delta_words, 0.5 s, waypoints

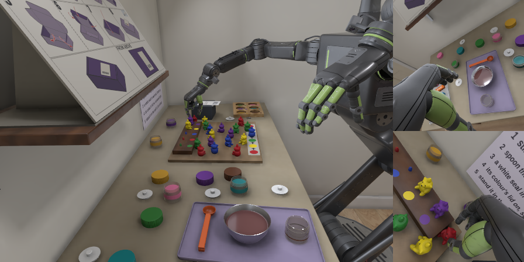R -38 395 1222, -1 100 -1, -96 -1 -29, 17, tips 15 24 124, 15 70 126, 6 43 74, -10 40 66, -21 39 59. L 248 185 478, 0 100 0, 99 0 15, 96, tips 15 12 123, 21 -106 124, 4 -106 125, -13 -107 122, -28 -104 102. Base. Camera 458, -2 37 93, 100 6 0

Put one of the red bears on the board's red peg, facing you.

R down 19 away 1 tipaway 0 close 17t500506499i500491499m500500500l500500500 L down 1 tipaway 0 B500500500
